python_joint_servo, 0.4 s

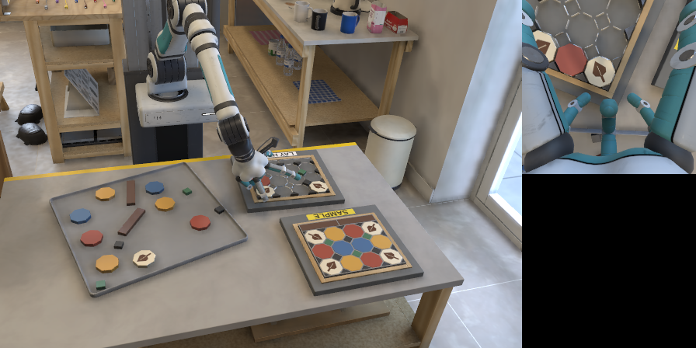R joints -11 34 94 28 60 29, 592 205 66, -13 39 -91, 80 -50 -33, 104, tips 0 -119 127, 111 -36 130, 24 33 146, 12 -17 93, -39 -13 147. Torso joints 511. Base. Camera 1738 -170 969, -78 25 -58, 27 96 6
arm.servo_j([-0.186, 0.586, 1.635, 0.493, 1.040, 0.507])
arm.gripper.move(0.104)
arm.move_thumb(0.000, -0.119, 0.127)
arm.move_index(0.111, -0.036, 0.130)
arm.move_middle(0.024, 0.033, 0.146)
arm.move_ring(0.012, -0.017, 0.093)
arm.move_little(-0.039, -0.013, 0.147)
torso.move(0.511)
base.move(0.000, 0.000, 0.000)

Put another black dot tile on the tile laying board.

arm.servo_j([-0.025, 0.631, 1.582, 0.409, 1.156, 0.267])
arm.move_thumb(0.000, -0.118, 0.127)
arm.move_index(0.112, -0.036, 0.129)
arm.move_little(-0.039, -0.012, 0.147)
